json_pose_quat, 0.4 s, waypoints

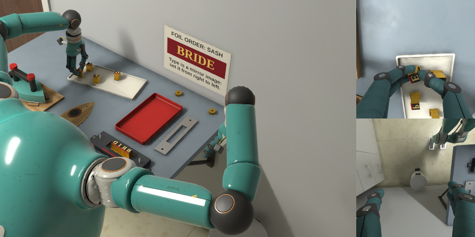R 351 -396 220, 0 0 -100, 0 100 0, 126, tips 0 -75 146, 12 74 147, -12 74 147. L 543 432 35, 0 -1 -100, 99 15 -1, 9, tips 0 13 144, 12 -8 143, -12 -16 146. Base. Camera -447 -784 1207, 59 42 -68, 60 -80 3
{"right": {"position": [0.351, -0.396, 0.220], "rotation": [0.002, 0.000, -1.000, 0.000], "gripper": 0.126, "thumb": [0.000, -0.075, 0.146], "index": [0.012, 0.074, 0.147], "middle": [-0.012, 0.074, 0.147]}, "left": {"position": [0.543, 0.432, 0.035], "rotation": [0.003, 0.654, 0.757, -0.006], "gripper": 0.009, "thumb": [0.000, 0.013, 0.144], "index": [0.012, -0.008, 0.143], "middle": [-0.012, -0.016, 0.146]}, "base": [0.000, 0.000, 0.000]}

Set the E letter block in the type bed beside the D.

{"left": {"position": [0.543, 0.432, 0.056], "gripper": 0.000, "thumb": [0.000, 0.004, 0.139], "index": [0.012, -0.006, 0.142], "middle": [-0.012, -0.002, 0.141]}}
